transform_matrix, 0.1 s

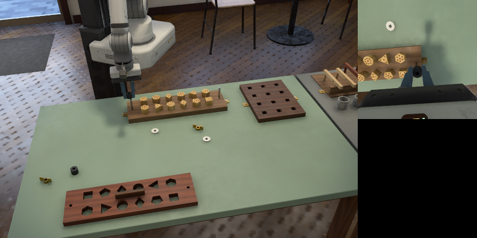R 205 -349 881, 0 -1 -100, -84 -55 0, 22. Base. Camera 863 -1296 1642, -34 71 -62, 92 40 -4
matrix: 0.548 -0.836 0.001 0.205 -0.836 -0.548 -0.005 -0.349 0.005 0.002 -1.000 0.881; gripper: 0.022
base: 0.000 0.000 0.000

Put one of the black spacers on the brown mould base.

matrix: 0.548 -0.836 0.002 0.205 -0.836 -0.548 0.000 -0.343 0.001 -0.001 -1.000 0.876; gripper: 0.013
